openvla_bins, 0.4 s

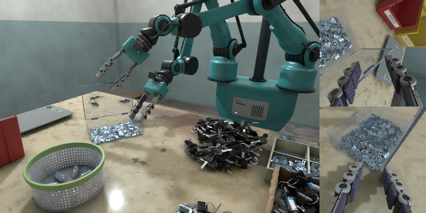R -85 36 820, -52 78 -34, -76 -24 61, 36. L -176 -91 726, -69 72 0, -66 -63 -41, 46. Camera 346, 1 -94 -35

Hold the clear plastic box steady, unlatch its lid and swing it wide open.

128 128 128 128 128 128 79 127 128 129 129 126 128 102
